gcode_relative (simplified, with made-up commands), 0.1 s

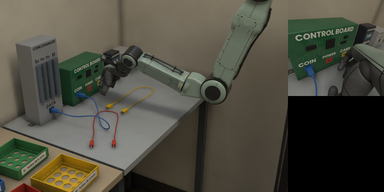R 701 -103 65, 43 20 -88, 44 -90 2, 28, tips 22 23 129, 22 89 130, 8 52 90, -14 48 80. Camera 46 1352 782, 27 -86 -42, -95 -30 0

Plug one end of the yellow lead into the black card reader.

G91 G1 X-5.8 Y-3.5 Z-1.1 A0.0 B0.3 C4.8 S28.6
